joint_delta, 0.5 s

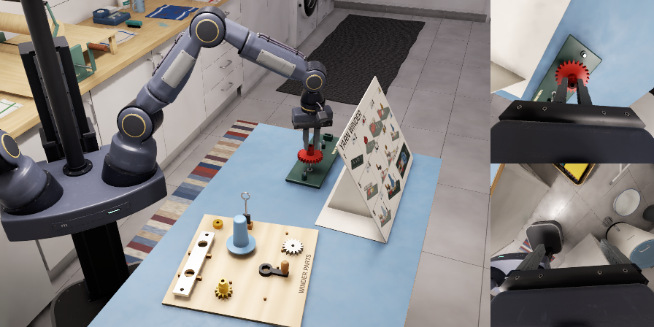R joints 14 3 -4 79 -19 91 -19, 375 -424 1169, 0 0 -100, 0 -100 0, 110. L joints 56 22 -8 77 -7 63 -80, 271 651 966, 0 0 -100, -33 -94 0, 17. Torso joints 520. Base. Camera 1341 -19 1768, -76 32 -57, 41 91 -4

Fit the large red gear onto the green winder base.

L506520499511503469498483 B500500500
